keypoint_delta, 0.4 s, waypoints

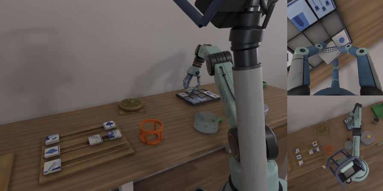R 295 423 1125, -30 94 -14, -79 -16 59, 44, tips 0 -35 146, 17 10 142, -30 19 146. Base. Camera 1260, -1 39 92, 100 2 0

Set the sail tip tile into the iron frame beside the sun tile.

R500505499488497510513502492t500512496i499500500m510484495 B500500500
